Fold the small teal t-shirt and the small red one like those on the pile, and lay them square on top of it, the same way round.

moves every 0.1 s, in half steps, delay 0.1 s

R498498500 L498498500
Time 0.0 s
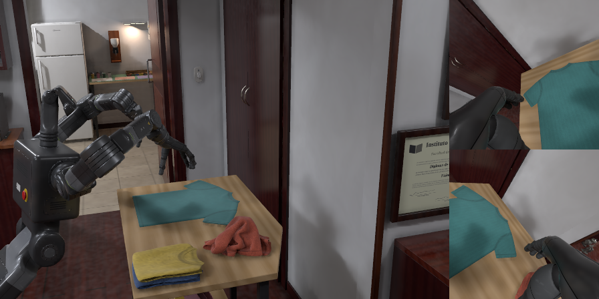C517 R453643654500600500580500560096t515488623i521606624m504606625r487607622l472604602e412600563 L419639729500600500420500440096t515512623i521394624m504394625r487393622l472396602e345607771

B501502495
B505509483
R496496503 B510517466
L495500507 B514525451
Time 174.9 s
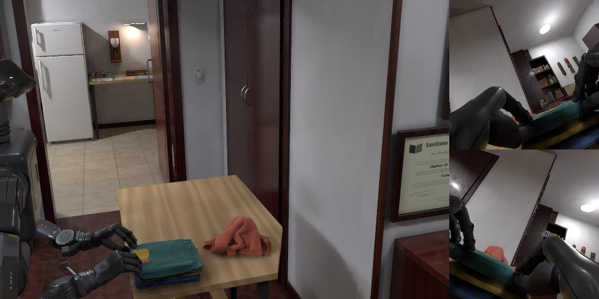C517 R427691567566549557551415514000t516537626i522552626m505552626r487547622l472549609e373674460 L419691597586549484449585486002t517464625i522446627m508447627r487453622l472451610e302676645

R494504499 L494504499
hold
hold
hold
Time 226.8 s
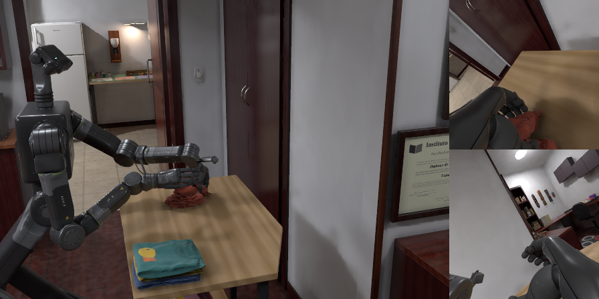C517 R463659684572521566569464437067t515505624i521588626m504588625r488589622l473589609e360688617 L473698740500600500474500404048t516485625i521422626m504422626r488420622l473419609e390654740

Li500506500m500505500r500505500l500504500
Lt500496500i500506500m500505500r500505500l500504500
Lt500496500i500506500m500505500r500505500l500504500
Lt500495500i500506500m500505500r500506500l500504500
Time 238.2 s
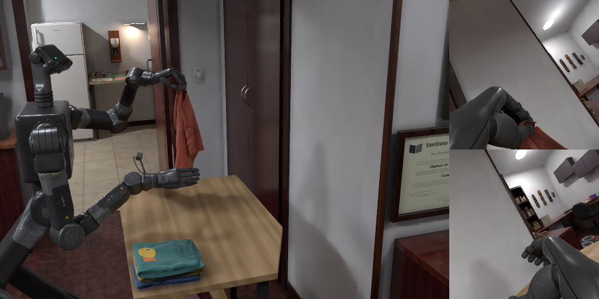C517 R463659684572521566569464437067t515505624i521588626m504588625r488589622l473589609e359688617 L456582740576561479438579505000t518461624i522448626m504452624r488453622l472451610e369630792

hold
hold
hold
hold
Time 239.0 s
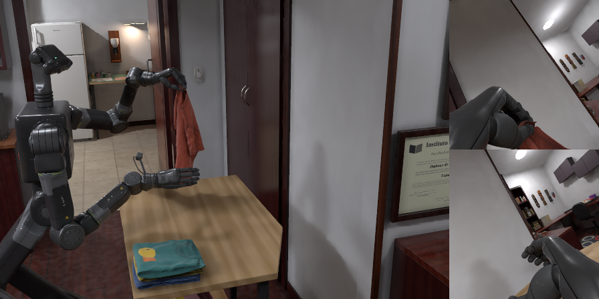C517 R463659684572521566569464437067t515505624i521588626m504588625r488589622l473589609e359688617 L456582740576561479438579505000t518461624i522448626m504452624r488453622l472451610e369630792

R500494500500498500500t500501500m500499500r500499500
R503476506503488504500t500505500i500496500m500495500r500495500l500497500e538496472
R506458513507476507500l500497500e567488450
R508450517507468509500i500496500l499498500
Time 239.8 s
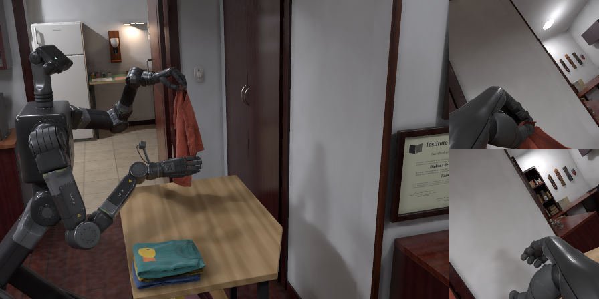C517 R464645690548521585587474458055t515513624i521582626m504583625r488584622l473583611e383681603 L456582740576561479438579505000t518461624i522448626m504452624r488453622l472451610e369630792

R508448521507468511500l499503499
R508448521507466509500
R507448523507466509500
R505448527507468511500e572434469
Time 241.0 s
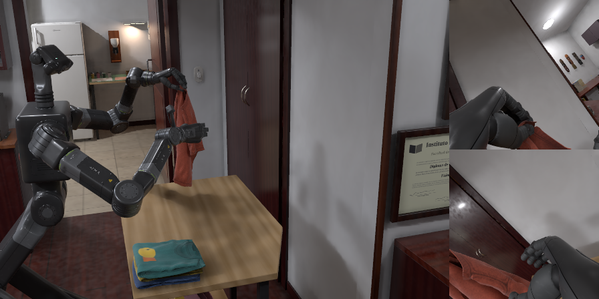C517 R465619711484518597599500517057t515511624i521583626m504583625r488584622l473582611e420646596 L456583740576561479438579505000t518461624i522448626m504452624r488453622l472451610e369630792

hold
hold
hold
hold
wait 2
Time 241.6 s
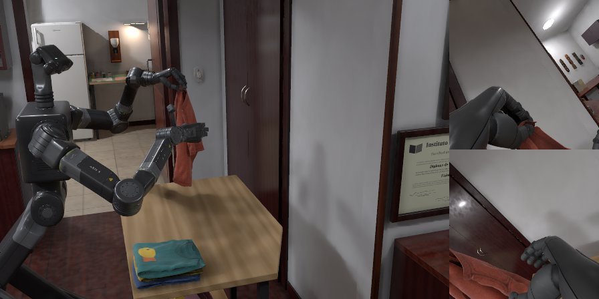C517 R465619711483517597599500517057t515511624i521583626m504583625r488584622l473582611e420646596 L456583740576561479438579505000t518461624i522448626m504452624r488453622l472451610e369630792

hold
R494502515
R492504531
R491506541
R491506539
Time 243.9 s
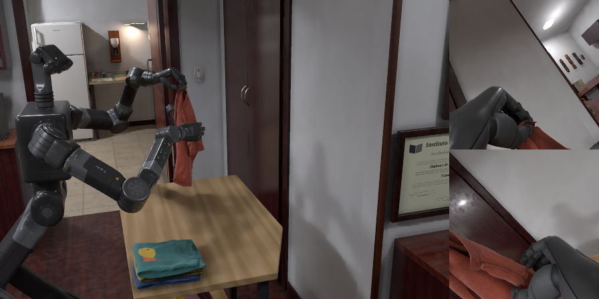C517 R462623728483517597599500517038t515520624i521572626m504573625r488573622l472584609e421651612 L456583740576561479438579505000t518461624i522448626m504452624r488453622l472451610e369630792

Rt500504500i500494500m500495500r500495500l500494500
Rt500504500i500494500m500495500r500495500l500494500
Rt500504500i500494500m500495500r500495500l500494500
Rt500504500i500494500m500495500r500495500l500494500
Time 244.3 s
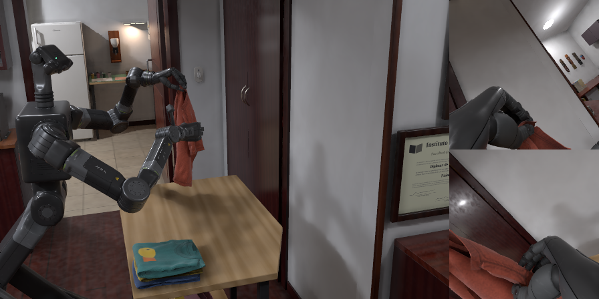C517 R462623728483517597599500517026t515524624i521564626m504567625r488567622l472576609e421651612 L456583740576561479438579505000t518461624i522448626m504452624r488453622l472451610e369630792

Rt500504500i500494500m500495500r500495500l500494500
Rt500504500i500494500m500495500r500495500l500495500
Rt500504500i500494500m500495500r500495500l500495500
Rt500505500i500493500m500495500r500495500l500495500
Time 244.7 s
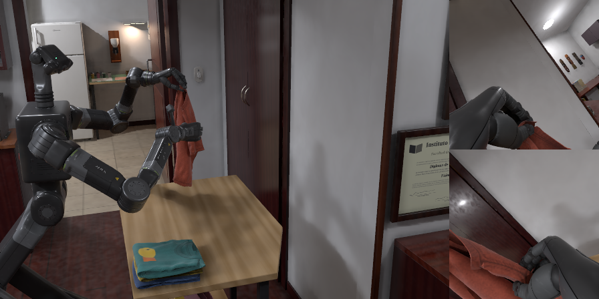C517 R462623728483517597599500517015t515529624i521557626m504560626r488561622l472569609e421651612 L456583740576561479438579505000t518461624i522448626m504452624r488453622l472451610e369630792

Rt500505500i500493500m500494500r500495500l500495500
Rt500505500i500493499m500494500r500495500l500495500
Rt500505500i500494498m500494500r500495500l500495500
Rt500505500m500494500r500495500l500495500
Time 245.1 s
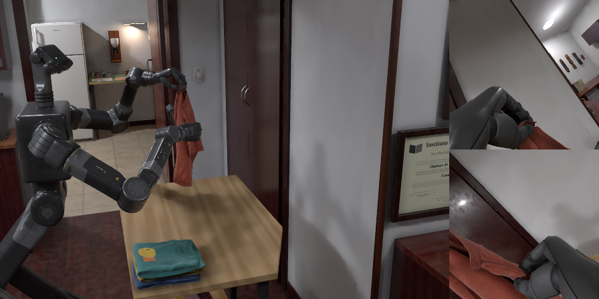C517 R462623728483517597599500517002t515535625i521549625m504553626r488554622l472563609e421651612 L456583740576561479438579505000t518461624i522448626m504452624r488453622l472451610e369630792

Rt500506500m500494500r500495500l500495500
Rt500507499m500495499r500495500l500495500
Rt500508499i500497499r500495500l501495500
Rt501510497m501497498l501493500
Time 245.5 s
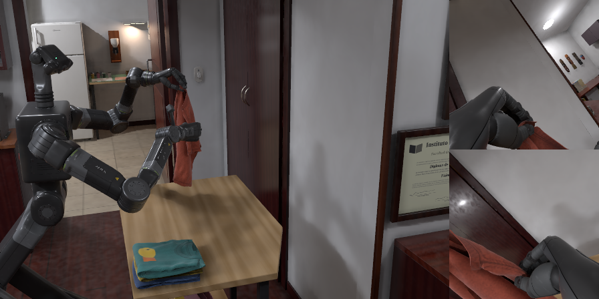C517 R462623728483517597599500517000t515537625i521551625m503548626r488548622l472556609e421651612 L456583740576561479438579505000t518461624i522448626m504452624r488453622l472451610e369630792

Rt502525490i499488495m501493496l500492500
Rt505538480i497480490m502488493
Rt505541476i497477488m501487493
hold
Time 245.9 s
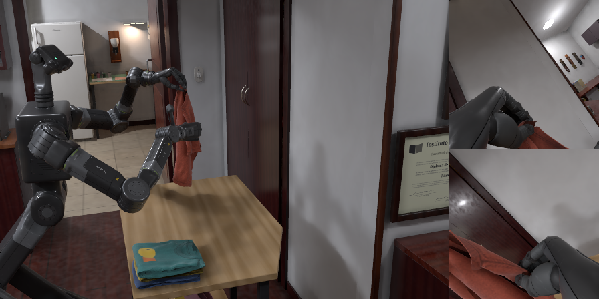C517 R462623728483517597599500517000t515540624i522551626m503548625r488546622l472549609e421651612 L456583740576561479438579505000t518461624i522448626m504452624r488453622l472451610e369630792

Rt506539477
hold
Rm500487493
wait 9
R498498500
hold
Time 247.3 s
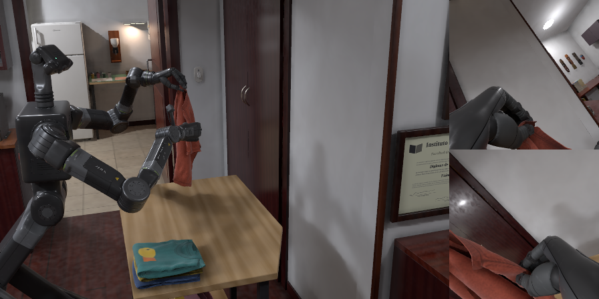C517 R462623728483517597599500517000t515541624i521551626m504548626r488546622l472548609e421651612 L456583740576561479438579505000t518461624i522448626m504452624r488453622l472451610e369630792

hold
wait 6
R500482484495502491500 L498494502
R502466470488504482500 L497490508
R503456462487504478500 L495488509
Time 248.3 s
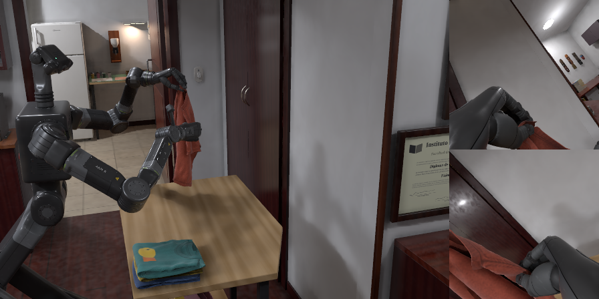C517 R462621727485520597599497516000t515541624i521551626m504548626r488546622l472548609e422648610 L456582740576561479438579505000t518461624i522448626m504452624r488453622l472451610e369629793

R503456462487504478500 L495488509
R502456464486504480500 L497488508496502502500
R504452466486504480500 L497486510489502505500
R504448468486502480500e517450474 L497486510485502508500
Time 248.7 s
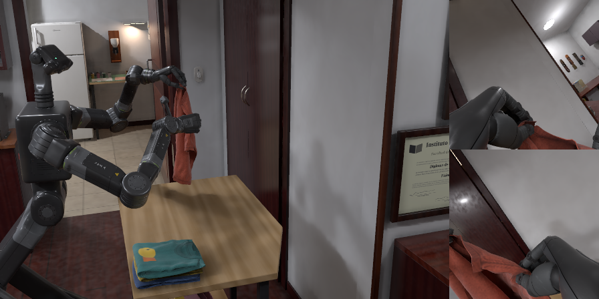C517 R464612719492532594598484514000t515541624i521552626m504548626r488546622l472548609e425641604 L455580743576561477438578504000t518461624i522448626m504452624r488453622l472451610e368628794

R502446470486502480500e517448476 L499486508485502508500
R502444470486504480500 L499486506483504508500
R499446472485504478500 L499488506481504510500
R501444474485504478500 L499492506478504511500
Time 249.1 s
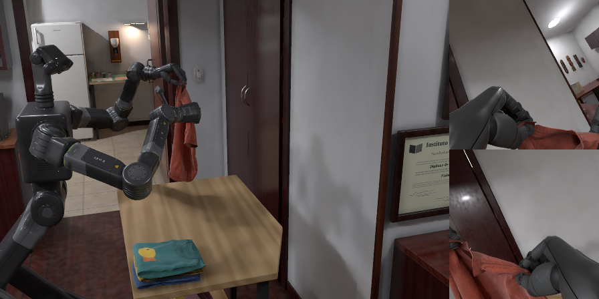C517 R465602713499542591595471514000t515541624i521552626m504548626r488546622l472548609e428631600 L455578744571562468433574496000t517461624i522448626m504452624r488453622l472451610e369627793

R501446476486504480500 L500494504478504511500
R501448476486504480500 L500498502478504511500
R499448478487504478500 L500502500478502511500
R498450480487502478500 L500506498478502511500
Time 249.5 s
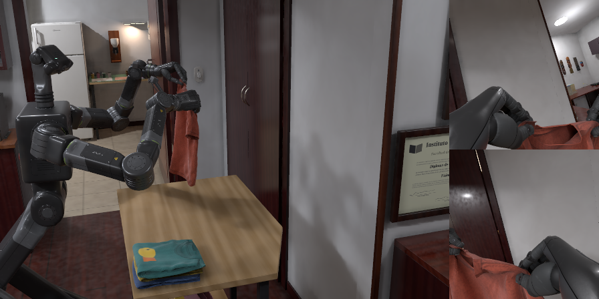C517 R466592708509550586590458515000t515541624i521552626m504548626r488546622l472548609e430622598 L455577745565562456427567487000t517461624i522448626m504452624r488453622l472451610e370628793

R498454482486502480500 L502510496478504511500
R498458484486504480500e503458490 L503516494478504511500
R498464486486504480500 L503520492478504511500
R497468488485504478500 L503524490478504511500
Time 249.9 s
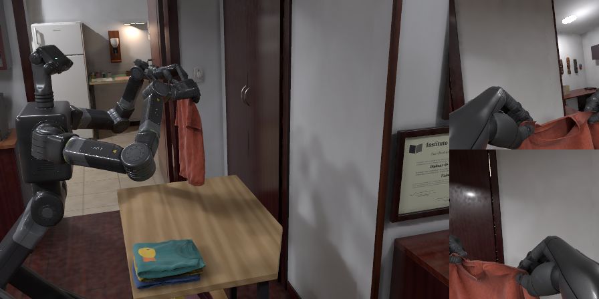C517 R466583705519556580583447518000t515541624i521552626m504548626r488546622l472548609e431613596 L456580744559559445422558478000t517462624i522448626m504452624r488453622l472451610e370631791

R497472490487504478500 L503526488478504511500
R495476491487504478500 L504534486478504511500
R495482493486504480500 L504538484478504511500
R495486495486504480500 L504542482478504511500
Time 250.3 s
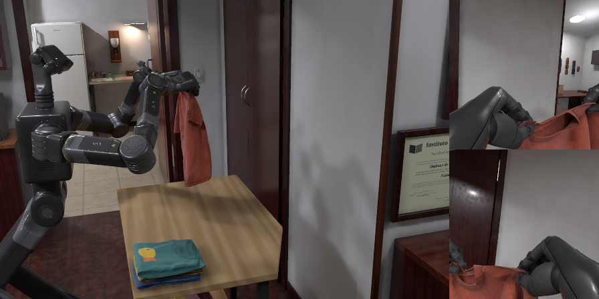C517 R467578703530561574574437522000t515541624i521552626m504548626r488546622l472548609e431609596 L457587741552554434416547472000t517461624i522448626m504452623r488453622l472451610e369637789

R494490497487504478500 L504544480478504511500
R494494499487504478500 L507546479478504511500
R494498501486504480500 L507548479478502511500
R494500503486502480500 L507550477478502511500
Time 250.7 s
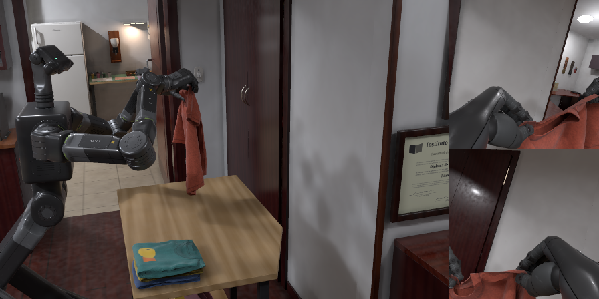C517 R466577702541562566565429526000t515541624i521552626m504548626r488546622l472548609e431607596 L459596737546546424412536468000t517461624i522448626m504453623r488453622l472451610e368645786

R491504505486502482500 L507550475478504511500
R491506505488504482500 L507550473478504511500
R491508507490504483500 L508550471478504511500
R493510507490502485500 L508548471478504511500
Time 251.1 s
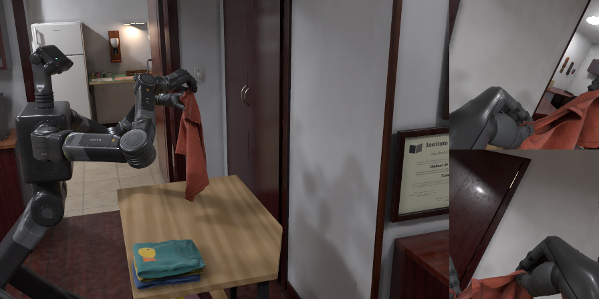C517 R466578703551562560556423531000t515541624i521552626m504548626r488546622l472548609e431606597 L460607731541537417409523465000t517461624i522448626m504453623r488453622l472451610e366653781

R493510509491502489500 L508546469478504511500
R493508509495500493500 L508540467478504511500
R493508511 L508538465478504511500
R493506511 L508536467478502511500
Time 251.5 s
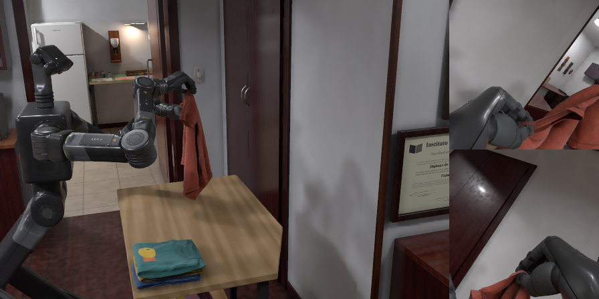C517 R465581705556561556551421535000t515541624i521552626m504548626r488546622l472548609e432607599 L462616725536526410407510465000t517461624i522448626m504453623r488453622l472451610e365660775

R493504509 L508532469480502512500
R493502505 L505520478487502506500
R496498502
hold
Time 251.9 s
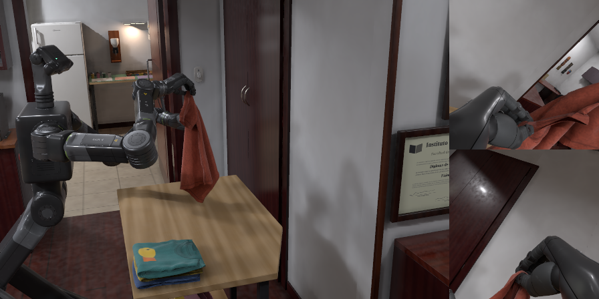C517 R464583707556561556551421535000t515541624i521552626m504548626r488546622l472548609e432607600 L464621719533517407406500466000t517461624i522448626m504453623r488453622l472451610e365664770

hold
hold
hold
hold
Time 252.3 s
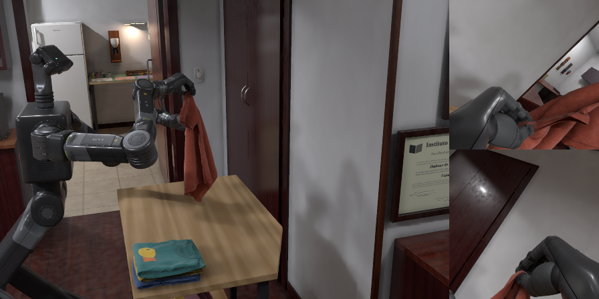C517 R464582707556561556551421535000t515541624i521552626m504548626r488546622l472548609e432607600 L464621720533517407406500466000t517461624i522448626m504453623r488453622l472451610e365664770

hold
hold
hold
hold
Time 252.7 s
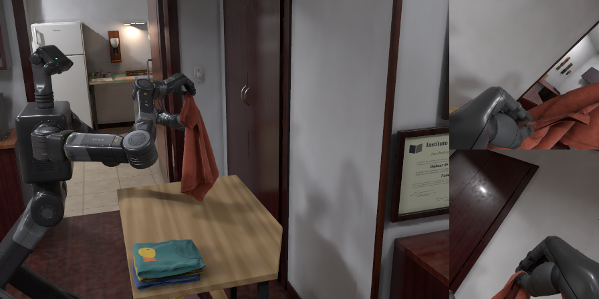C517 R464582707556561556551421535000t515541624i521552626m504548626r488546622l472548609e432607600 L464621720533517407406500466000t517461624i522448626m504453623r488453622l472451610e365664771

Lt503463479i496526487m501507496l500499500
Lt501476489i498514494m500497500r499491501l498493501
Lt498506500i499489501m499484502r499477502l497478502
Lt498525500i500473500m498467502r499469501l499470501
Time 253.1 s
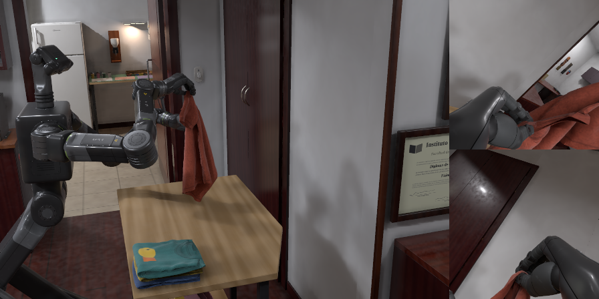C517 R464582707556561556551421535000t515541624i521552626m504548626r488546622l472548609e432607600 L464621720533517407406500466000t517461624i523447626m505450624r487448623l471447610e365664771

Lt498531501i499471499m499470501r500474499l502473499
Lt499524500i499479498m500482500r501486498
Lt500509500m500494500r501493498l502493498
Lm500498500
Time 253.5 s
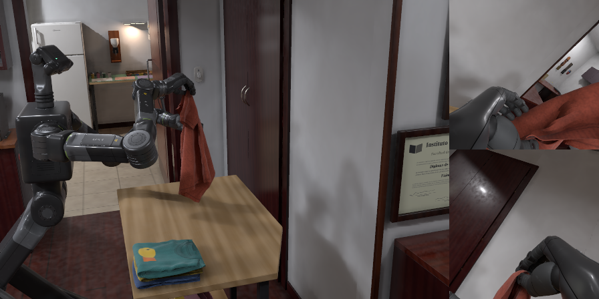C517 R464582707556561556551421535000t515541624i521552626m504548626r488546622l472548609e432607600 L464621720533518407406500466056t515489624i521418625m504418626r487419622l472417610e365664771

hold
hold
hold
hold
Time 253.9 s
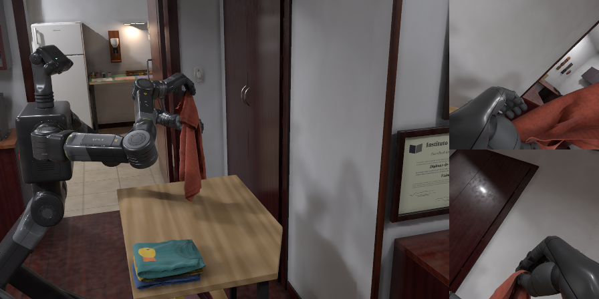C517 R464582707556561556551421535000t515541624i521552626m504548626r488546622l472548609e432607600 L464621720533518407406500466058t515490625i521417625m504417626r487416621l472415609e365664771

hold
hold
L498498500
L495500509
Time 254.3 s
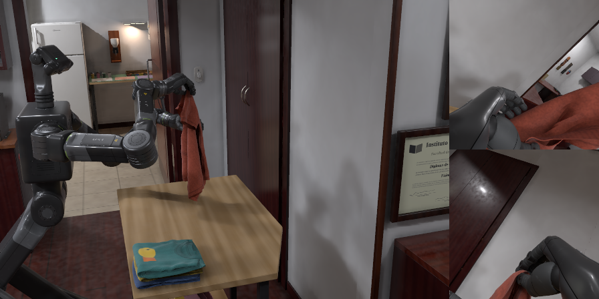C517 R464582707556561556551421535000t515541624i521552626m504548626r488546622l472548609e432607600 L464621720533518407406500466058t515489625i521417625m504417626r487416621l472415609e365664771

L491504521
L491506527
L491508527
L491512523
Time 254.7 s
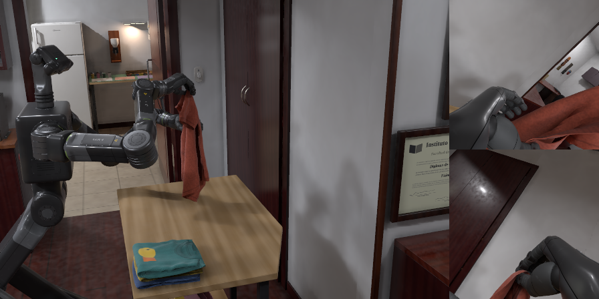C517 R464582707556561556551421535000t515541624i521552626m504548626r488546622l472548609e432607600 L463623724533518407406500466058t515489625i521417625m504417626r487416621l472415609e362664773

L492514519
L494518519
L494520517
L492522515
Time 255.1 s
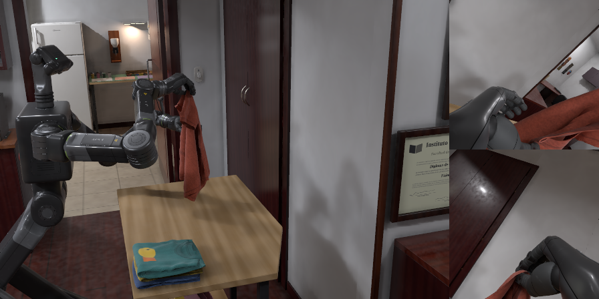C517 R464582707556561556551421535000t515541624i521552626m504548626r488546622l472548609e432607600 L462626728533518407406500466058t515489625i521417625m504417626r487416621l472415609e358665775

L492522515
L492522515
L492522517
L492522517
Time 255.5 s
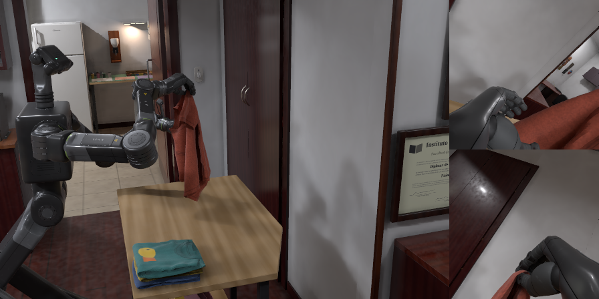C517 R464582707556561556551421535000t515541624i521552626m504548626r488546622l472548609e432607600 L460632732533518407406500466058t515489625i521417625m504417626r487416621l472415609e354666775

L492520515
L495512507
hold
hold
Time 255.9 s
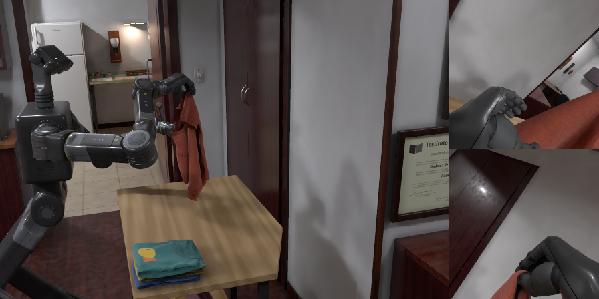C517 R464582707556561556551421535000t515541624i521552626m504548626r488546622l472548609e432607600 L459635735533518407406500466058t515489625i521417625m504417626r487416621l472415609e352667776

hold
hold
hold
hold
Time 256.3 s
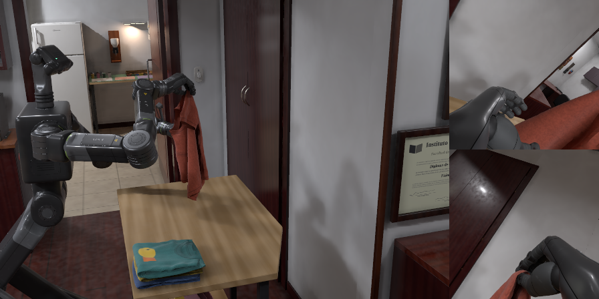C517 R464582707556561556551421535000t515541624i521552626m504548626r488546622l472548609e432607600 L459635734533518407406500466058t515489625i521417625m504417626r487416621l472415609e352667776

hold
hold
hold
hold
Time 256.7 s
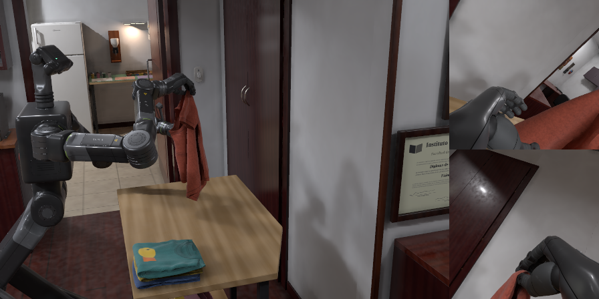C517 R464582707556561556551421535000t515541624i521552626m504548626r488546622l472548609e432607600 L459635734533518407406500466058t515489625i521417625m504417626r487416621l472415609e352667776

hold
hold
hold
hold
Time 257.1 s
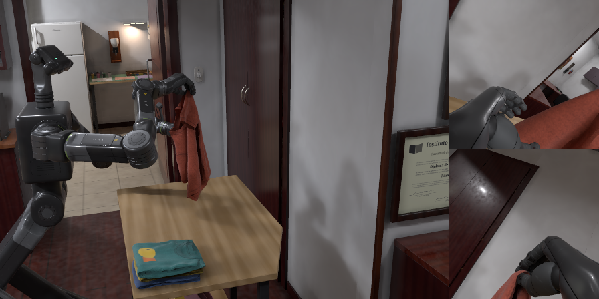C517 R464582707556561556551421535000t515541624i521552626m504548626r488546622l472548609e432607600 L459635734533518407406500466058t515489625i521417625m504417626r487416621l472415609e352667776

hold
hold
hold
hold
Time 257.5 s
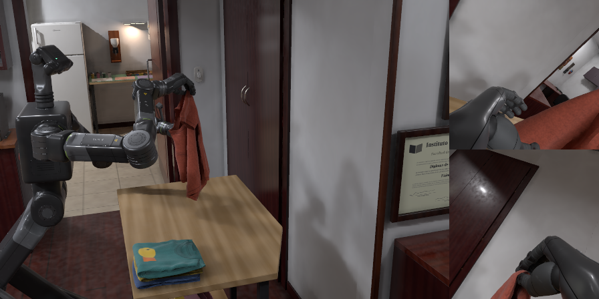C517 R464582707556561556551421535000t515541624i521552626m504548626r488546622l472548609e432607600 L459635734533518407406500466058t515489625i521417625m504417626r487416621l472415609e352667776

hold
hold
hold
hold
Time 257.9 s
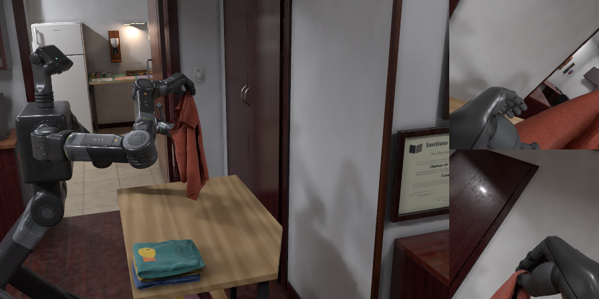C517 R464582707556561556551421535000t515541624i521552626m504548626r488546622l472548609e432607600 L459635734533518407406500466058t515489625i521417625m504417626r487416621l472415609e352667776

hold
hold
hold
hold
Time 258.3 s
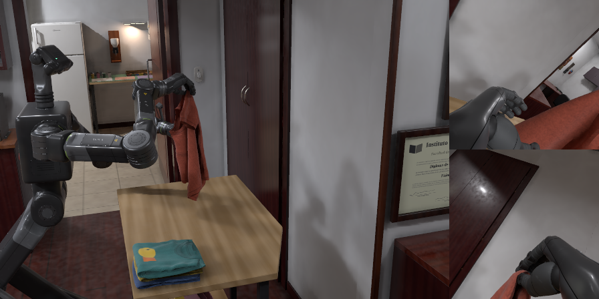C517 R464582707556561556551421535000t515541624i521552626m504548626r488546622l472548609e432607600 L459635734533518407406500466058t515489625i521417625m504417626r487416621l472415609e352667776

hold
hold
hold
hold
hold
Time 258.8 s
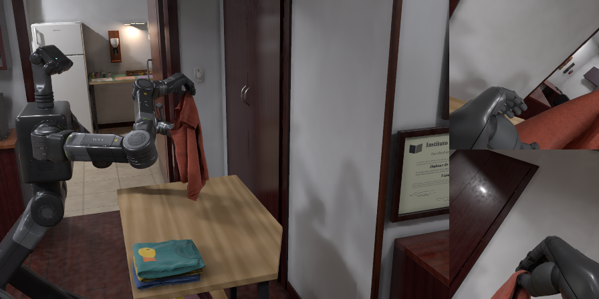C517 R464582707556561556551421535000t515541624i521552626m504548626r488546622l472548609e432607600 L459635734533518407406500466058t515489625i521417625m504417626r487416621l472415609e352667776

hold
hold
hold
hold
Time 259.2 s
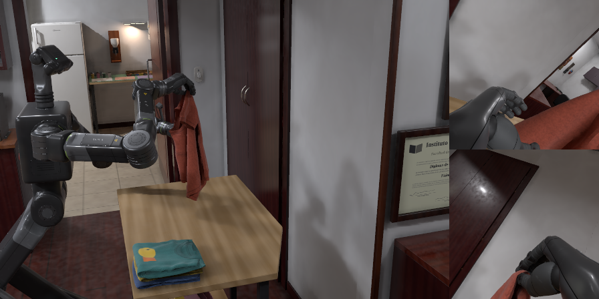C517 R464582707556561556551421535000t515541624i521552626m504548626r488546622l472548609e432607600 L459635734533518407406500466058t515489625i521417625m504417626r487416621l472415609e352667776

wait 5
Le496488516
Le489470539
Le487456555
Le487448557
